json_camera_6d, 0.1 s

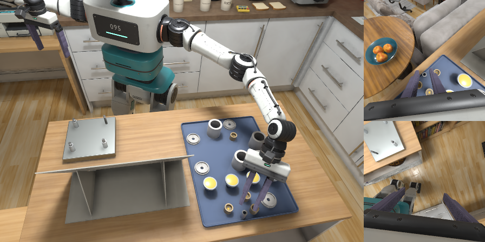R -556 -307 1040, -4 66 75, -93 -29 20, 128. L 215 263 769, -28 92 29, -90 -36 25, 34. Base. Camera 837, 5 -66 -75
{"right": {"position": [-0.556, -0.307, 1.040], "rotation": [-0.354, 0.692, -0.629, -0.934, -0.294, 0.203], "gripper": 0.128}, "left": {"position": [0.215, 0.263, 0.769], "rotation": [-0.331, 0.186, -0.925, -0.900, -0.358, 0.250], "gripper": 0.034}, "base": [0.000, 0.000, 0.000]}

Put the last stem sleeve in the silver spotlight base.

{"right": {"position": [-0.556, -0.307, 1.040], "rotation": [-0.354, 0.693, -0.628, -0.934, -0.294, 0.203], "gripper": 0.128}, "left": {"position": [0.215, 0.267, 0.768], "rotation": [-0.332, 0.184, -0.925, -0.901, -0.351, 0.253], "gripper": 0.034}, "base": [0.000, 0.000, 0.000]}
